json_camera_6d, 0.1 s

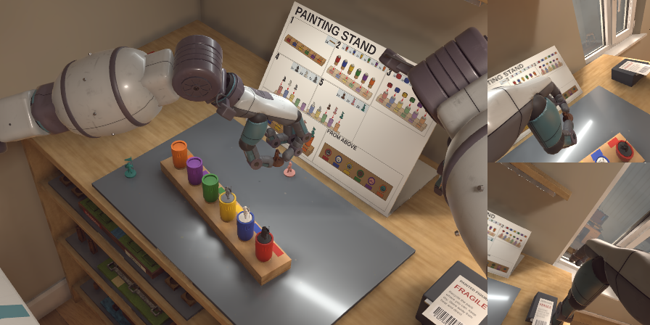R 324 -7 863, 9 65 75, 82 -48 32, 119, tips 21 -14 152, 30 130 154, 6 130 155. L 65 -1 1181, 12 82 56, -89 34 -30, 8, tips 24 -36 134, 27 -75 135, 8 -54 87. Camera 997, 0 -72 -70
{"right": {"position": [0.324, -0.007, 0.863], "rotation": [-0.565, -0.592, 0.575, 0.821, -0.476, 0.316], "gripper": 0.119, "thumb": [0.021, -0.014, 0.152], "index": [0.030, 0.130, 0.154], "middle": [0.006, 0.130, 0.155]}, "left": {"position": [0.065, -0.001, 1.181], "rotation": [0.433, 0.462, -0.774, -0.893, 0.337, -0.298], "gripper": 0.008, "thumb": [0.024, -0.036, 0.134], "index": [0.027, -0.075, 0.135], "middle": [0.008, -0.054, 0.087]}}

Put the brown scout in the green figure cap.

{"right": {"position": [0.324, -0.007, 0.863], "rotation": [-0.564, -0.591, 0.576, 0.821, -0.476, 0.316], "gripper": 0.119, "thumb": [0.021, -0.014, 0.152], "index": [0.030, 0.130, 0.154], "middle": [0.006, 0.130, 0.155]}, "left": {"position": [0.025, -0.009, 1.187], "rotation": [0.662, 0.355, -0.660, -0.732, 0.498, -0.466], "gripper": 0.006, "thumb": [0.024, -0.037, 0.133], "index": [0.027, -0.074, 0.135], "middle": [0.008, -0.054, 0.088]}}
